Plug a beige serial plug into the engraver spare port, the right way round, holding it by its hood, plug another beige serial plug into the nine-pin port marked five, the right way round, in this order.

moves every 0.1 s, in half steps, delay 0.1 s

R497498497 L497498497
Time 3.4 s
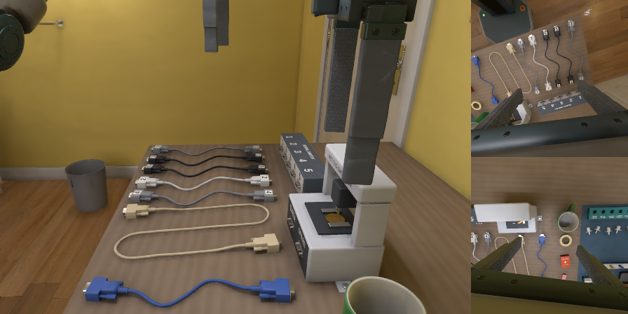C523 R529534333500600500488500401128e472479271 L492518435500600500512500599128e422441484

L496498499
L498498502
L496498507
R498498500 L495498513500502498500
L494498519498502498500e489506512
L491498525498502498500e484508515
L489500530498502498500e480510518
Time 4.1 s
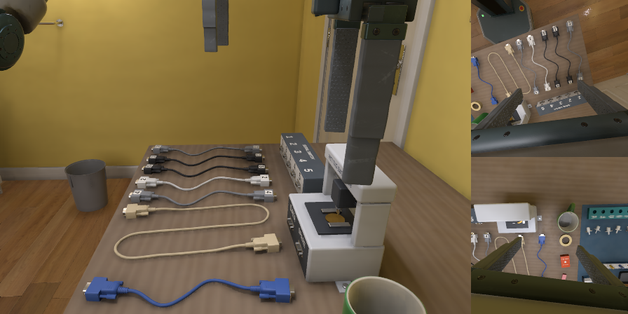C523 R529534333500600500488500401128e472479271 L491518438501600499513501599128e420442486

L488502536498504498500e476516523
L487504542497504495500e472520527
L484506546497506495500e469524530
L481510549497506495500e466528534
L479512551497508497500e466532535
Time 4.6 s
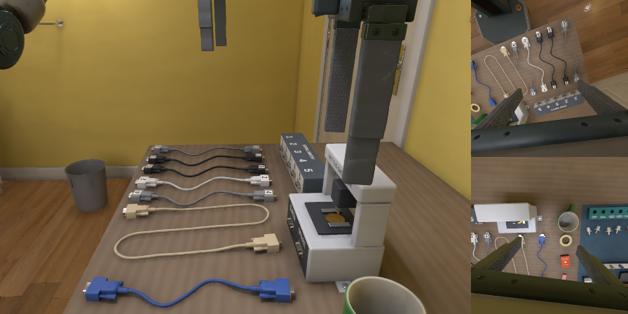C523 R530534333500600500488500401128e472479271 L489520446503600497516503599128e412447493

L478516553495510497500e465538537
L478522553495512497500e463544539
L477528550495512495500e463548539
L476532546493514494500e465554539
L476538542493518494500e467560540
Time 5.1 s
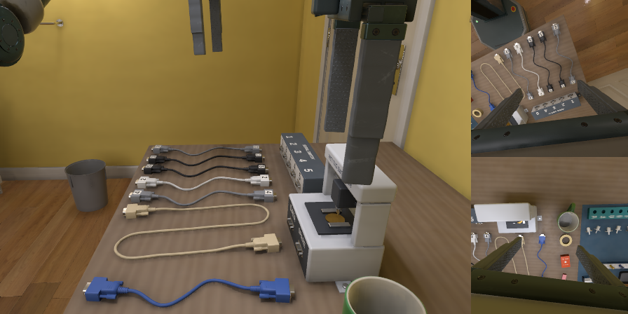C523 R530534333500600500488500401128e472479271 L485524457506600492524506597128e403457502

L475544538493520496500e471566539
L477550532493522496500e475572538
L478554524491524496500e480578536
L482558515491528494500
L485562503489530494500
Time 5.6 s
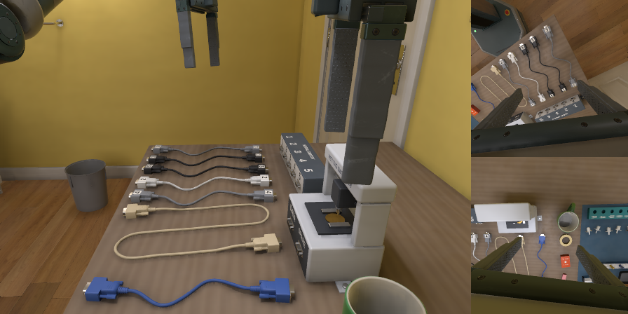C523 R529534333500600500488500401128e472479271 L481534465508598484539512591128e397472510

L489564494489534494500e500592529
L494566482489538494500e511596525
L498566473492540492500e520600521
L502566462492544492500e529600517
L507564450492546490500e541604511
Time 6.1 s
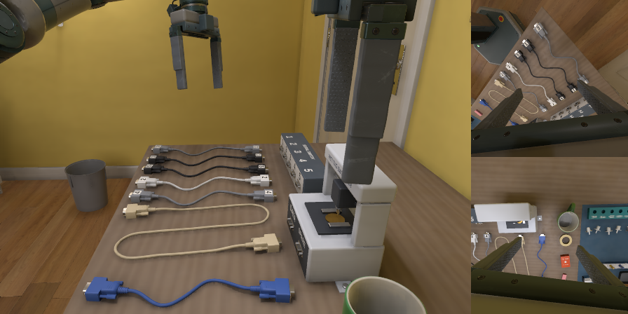C523 R529534333500600500488500401128e472479271 L479548462507596474562516577128e398491515

L509560439492550488500e548600506
L515556430493552486500e558594498
L517550422495554485500e565588492
Re503504507 L521544414495556485500e573580485
L522538411498558483500e580572481
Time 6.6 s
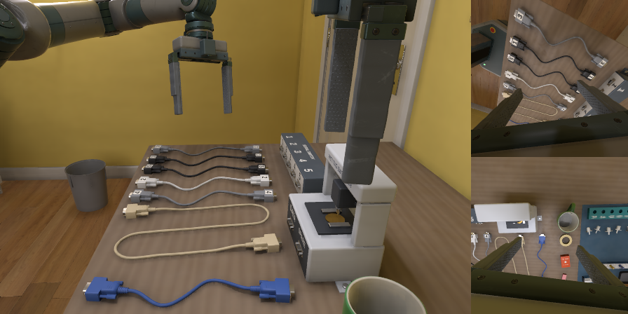C523 R530534333500600500488500401128e472479271 L483561449505594467586512549128e408509515

L523532405498562481500e588560474
L522526398500564480500e593548469
L522518400502564480500e594536465
L521512402505562479500e597526458
L521508404507562479500e598516454
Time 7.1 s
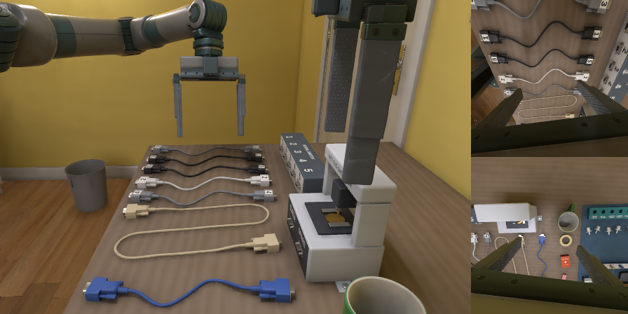C523 R530534333500600500488500401128e472480271 L488567430502594466600500506128e427519509

L518504408509562477500e594506453
L515498411511562478500e593494451
L514494417511562476500e587484449
L515490421513560476500e586480445
L512488427515558477500e579472448
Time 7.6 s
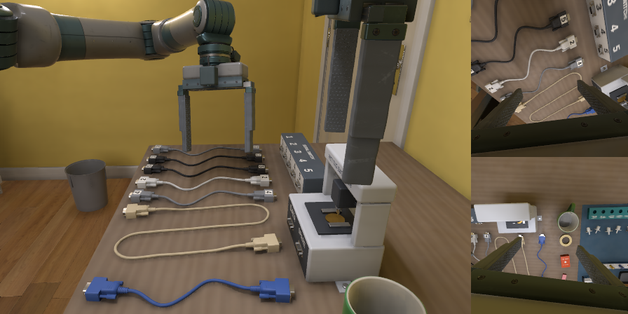C523 R530534333500600500488500401128e472479271 L492568412503596472591486462128e445518499

L513486433517556477500e575464447
Re503504507 L511486441519554480500e569458446
L512484447519552480500e565454449
Re501506504 L510482453521548480500e556452449
L509482459521546480500e550446451
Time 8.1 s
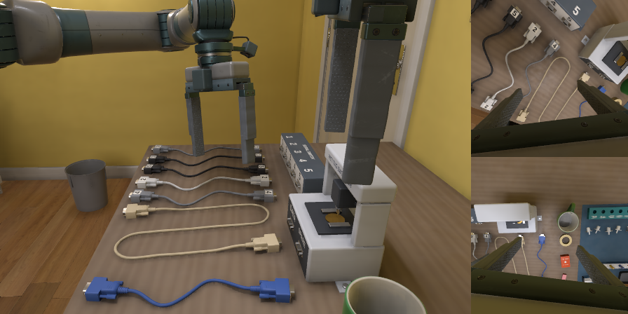C523 R530535333500600500488500401128e472479271 L495566399508598482566481427128e460509488

L508480465520542482500e546450451
L508480471520540482500e539450453
L509480475520536484500e534450456
L509484479519534486500e530452457
L508484481519530488500e524450464
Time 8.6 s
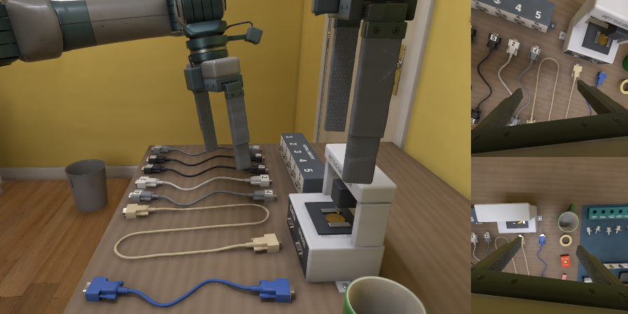C523 R529534333500600500488500401128e472479271 L497562392517598493540487409128e468498479

L507484485517526487500e520456465
L506484489515524489500e515460470
L506484491514520491500e514466474
L504486493512518492500e511472476
L503488495510514494500e509478479
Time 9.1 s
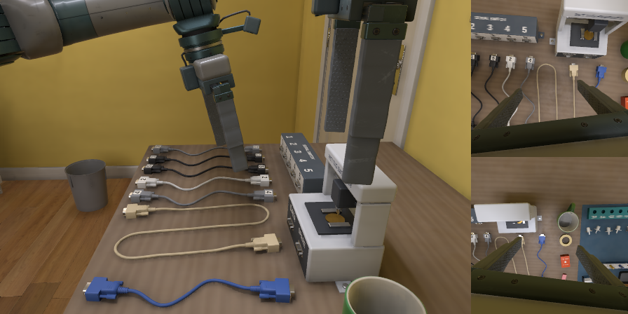C523 R529534333500600500488500401128e472479271 L499559390524597501522495402128e471490473

L501492496510510494500e508482483
L501492496507506495500e507488487
L501494496505504497500e506494491
L498496498
hold
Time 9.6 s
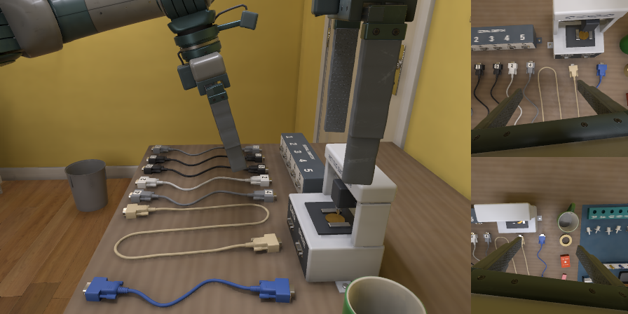C523 R529534333500600500488500401128e472479271 L500558389527596504515500401128e472487470

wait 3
L497496497
hold
L497496497
hold
hold
L506510483501500496460
L516524467500500490460
L528542449501500486460
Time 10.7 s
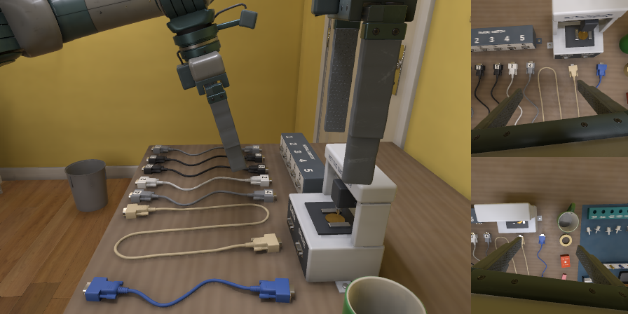C523 R529534333500600500488500401128e472479271 L500559388528596504515500401107e474487468

L538554437502500480460
L545562426503500476460
L546568420504500474487
L541570425503500478500
L534568438502502480500
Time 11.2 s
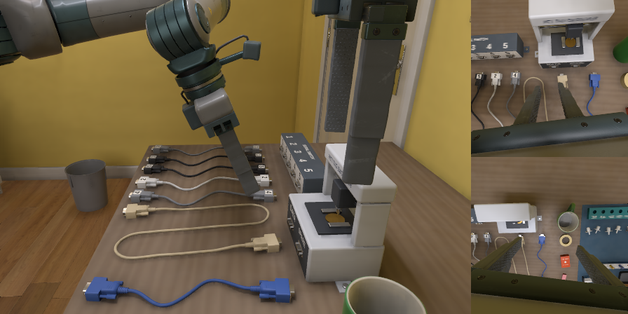C523 R530534333500600500488500401128e472479271 L509571375541591507515500401041e484495451

L521560460
L511552478e514534472
L504534493499500496500
hold
hold
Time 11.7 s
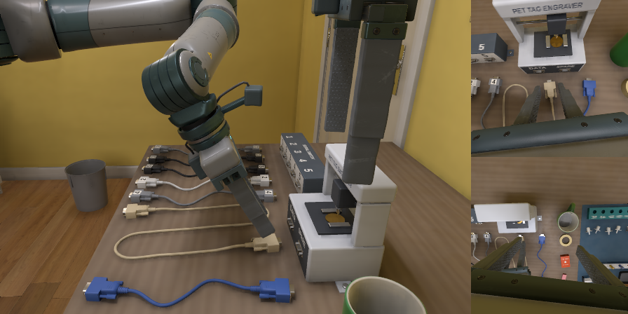C523 R529534333500600500488500401128e472479271 L513582368548588507515500401041e487501445

hold
hold
L498512500
L498526500
L498538500
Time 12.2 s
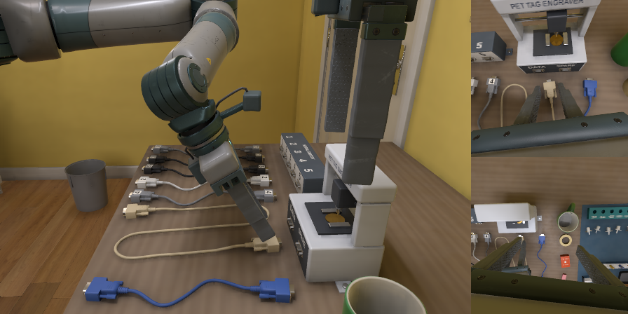C523 R529534333500600500488500401128e472479271 L513585368548587507515500401041e488503445

L498540500
L500534500
L498526500
hold
L498506500500502500500
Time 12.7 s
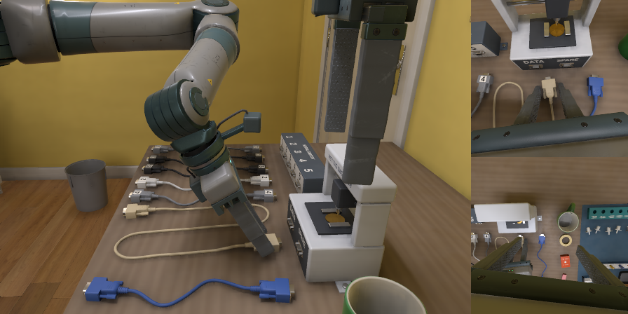C523 R530534333500600500488500401128e472479271 L513591368548587507515500401041e488507444

hold
hold
L498498500
L498498500500500500460
hold
hold
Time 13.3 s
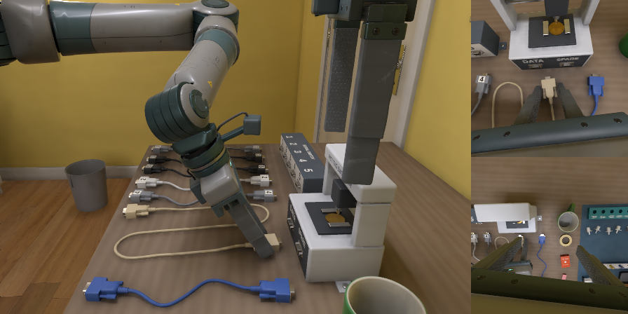C523 R529534333500600500488500401128e472479271 L513592368548588507514500401031e488508444

hold
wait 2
L498472498
L498446498
L498426500
L498428500
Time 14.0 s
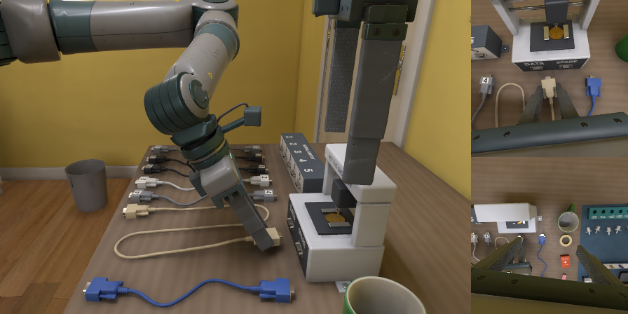C523 R530534333500600500488500401128e472479271 L513585368548588506514500401031e487503445

L498450500
hold
hold
hold
hold
R484498500508512510460 L487486493500518500500
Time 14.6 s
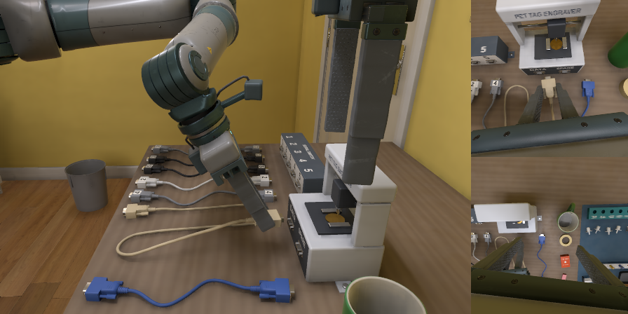C523 R530534333500600500488500401128e472479271 L513579368548588507514500401031e487500446

R471498504516526522460 L476476487500538500500
R455498509525544536460 L464462478500562500500
R446498513531556546460 L453454471500580500500
R437498517532568558465 L442444467500594500500
R433500516534574567500 L434440465500606500500e451458581
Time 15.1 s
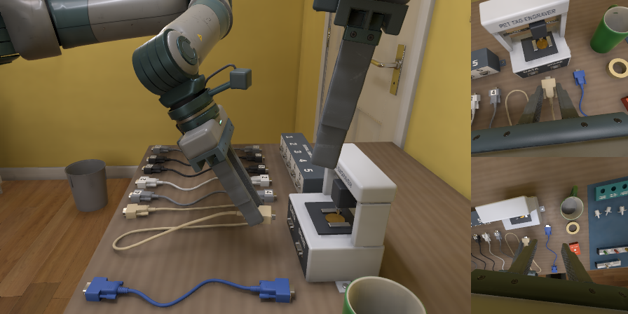C523 R523535335481597516462508408036e473485266 L508574365547588490478500402031e482495455

R433500518531578574500e499572449 L428436464500612500500
R435502516526578579500e491578439 L426436463500612502500
R437504515521576582500e489578436 L430438466498604502500
R440510513516574585500e484586431 L439446472498592502500
R444514512513570589500e477590427 L449456479498574502500e480490524
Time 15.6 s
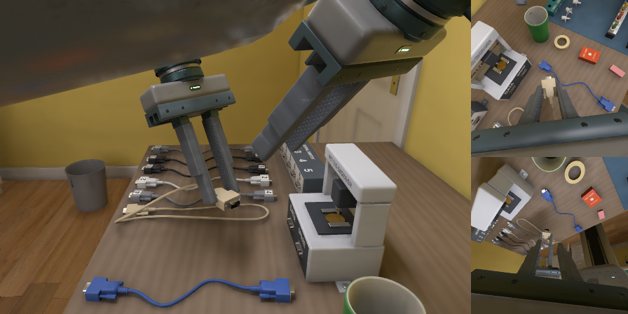C523 R509536339454572552418489443036e471500253 L494562358527588461417501445031e473486468

R448520513510568592500e469592426 L461464483498558500500e489494514
R450526512508566596500e465592425 L474478488498536500500
R452534512505562597500e456592423
R455542511503558599500e447590423 L493494496
R459548509502556601500
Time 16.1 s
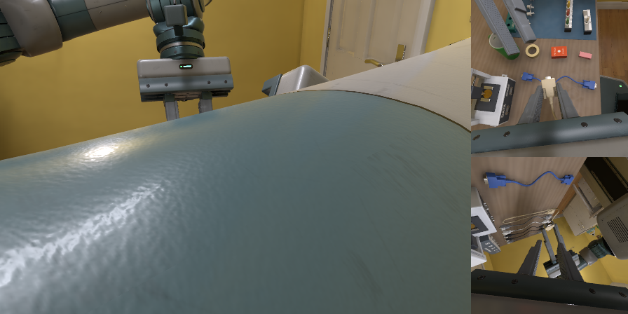C523 R499541342450535579426436481036e463518236 L488556355513587453403500474031e471485471

R461556508500552600500
R465560509501548598500
R468558514501540588500
R471552520500534574500
R474536535499524551500e475538484
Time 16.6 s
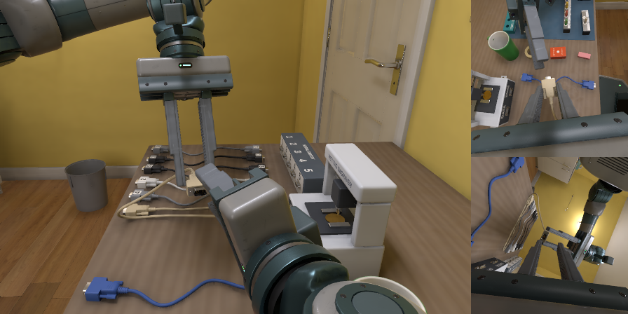C523 R492552344467505594481402499036e451535224 L487556355513587453403500474031e471485471

R478522546499514531500e495522503
R481508549
R486502544
R490500528
hold
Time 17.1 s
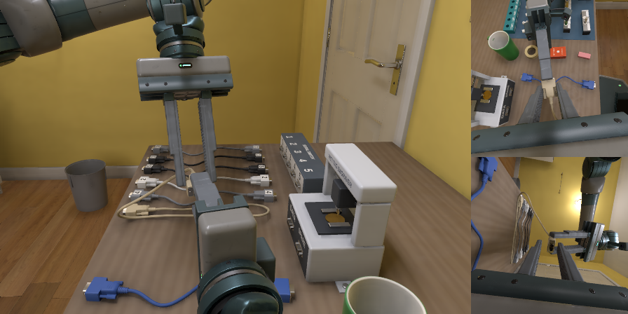C523 R488556352475500597500400500036e451538225 L488556355513587453403500474031e471485470

hold
R498498502
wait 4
R496496499 L498500502
hold
hold
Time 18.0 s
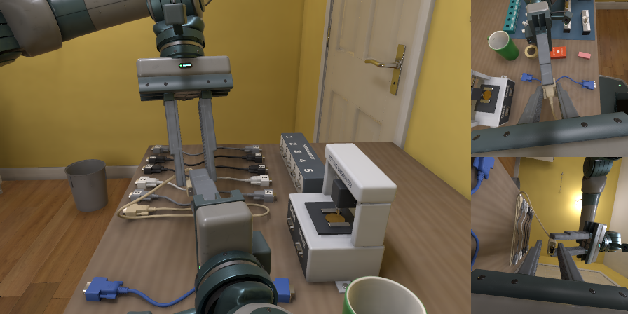C523 R488556354475500597500400500036e451538225 L488556355513587453403500474031e471485471

L498498502
hold
hold
R498496500
R498494500500500500464
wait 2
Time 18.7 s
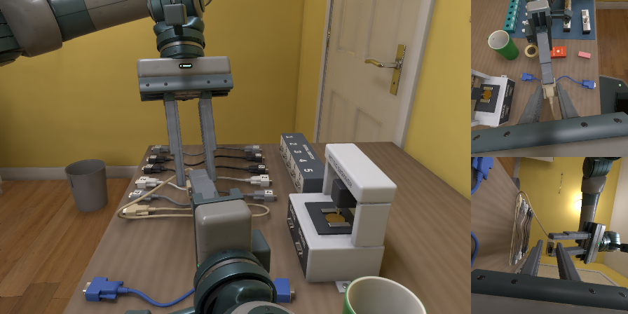C523 R488556354475500597500400500015e451537225 L487556355513587453403500474031e471486471

hold
L498498500502500500531
hold
hold
hold
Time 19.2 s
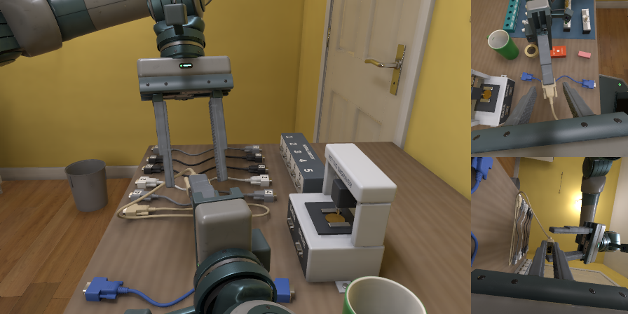C523 R488556354475500597500400500015e451537225 L488556355512588454403500474062e471485470

R498498502501500494500
R498498502510500463500
R496498501520500427500
R496498499527500393500
R498496500533500376500e480560508
R498496500535502368500
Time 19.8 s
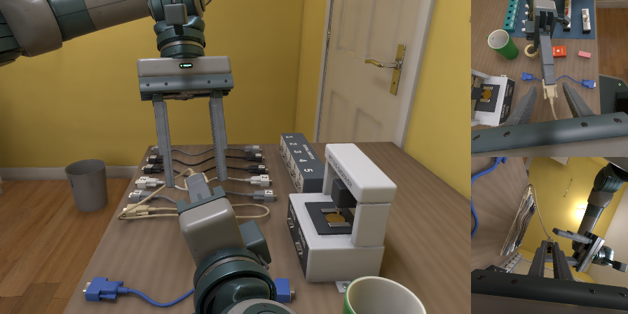C523 R488556354474500597458410489015e449545225 L488556355512588454403500474062e471485470

R498498500535500366500
R498498500535500366500e480562516
R498498500535500366500
R498498500535500366500
R496498499535500366500
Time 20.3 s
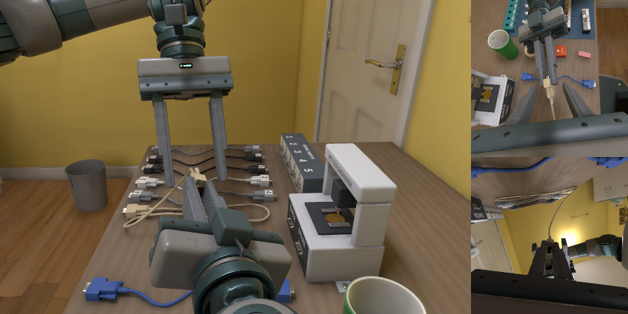C523 R488556354475500597404487475015e444558228 L487556355512588454403500474062e471485470

R496498499535500366500e479560528
R496498499536500365500
R498498500536500365500
R498500500533502366500e484554535
R498500500533502368500
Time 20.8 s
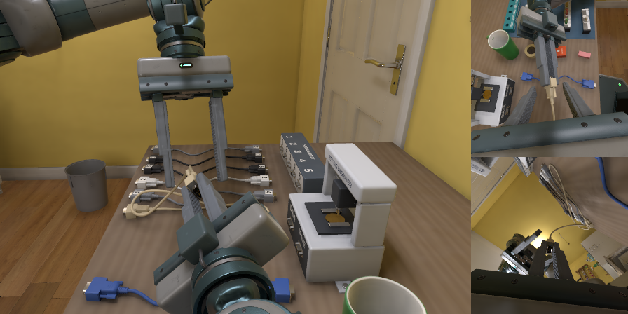C523 R487556353474500597438576484015e440570235 L488556355512588454403500474062e471485470

R498500500531500376500
R498498500524500411500
R498498502513500452500
hold
hold
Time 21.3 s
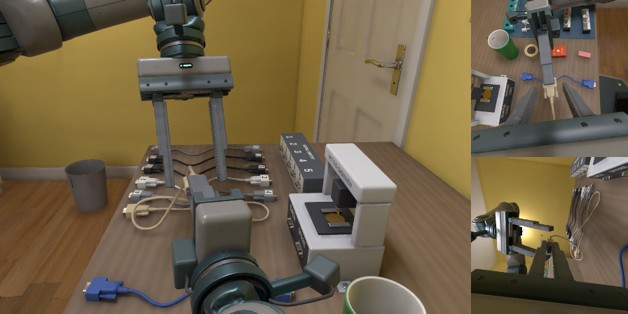C523 R487556354475500597499600500015e438576239 L488556355512588454403500474062e471485470

hold
R498498500 L498498500500500500460
L498498500500500500460
L498498500498500500460
L500498500500500500490
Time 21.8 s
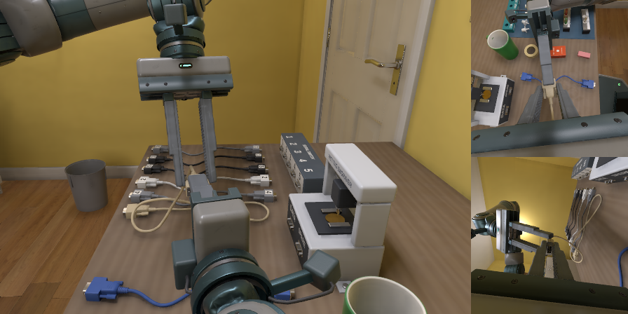C523 R488556354475500597500600500015e438576239 L487556355512588454403500474031e471485470

R496498499500498500521 L500498500500500500490
L500498500500500498490
hold
hold
L498498500500500500500
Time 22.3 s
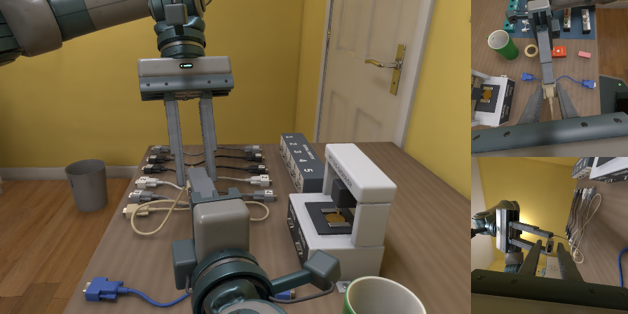C523 R487556354475500597500600500036e438576240 L488556355513588453403500475031e471485470

hold
hold
hold
hold
hold
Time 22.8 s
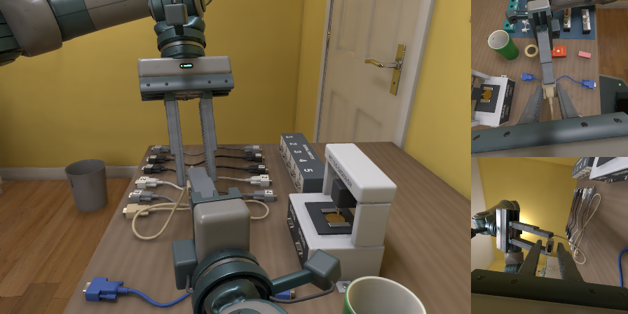C523 R488556354475500597500600500036e438576240 L488556355512588453403500475031e471485470

hold
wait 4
R504496474 L497502512500494500500
R510492447500500502500e493484474 L502508521500484500500
R515484430497500514500e494474462 L514518521500466500500
R515474430494500525500e499466459 L530530513500448500500
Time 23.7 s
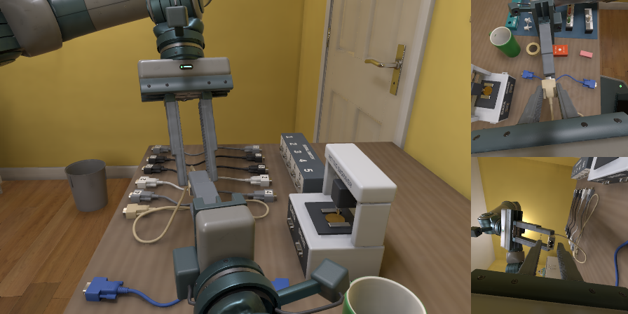C523 R489555347475500597498600499036e437574236 L488558358516587454406500467031e470486472

R514466436492500535500 L547544502500428500500
R512464443489500541500 L558552498500414498500
R512462447489500543500 L564556496500404498500
R509462451489500543500 L566558496500398498500
R509460451491500543500 L564560496500398498500
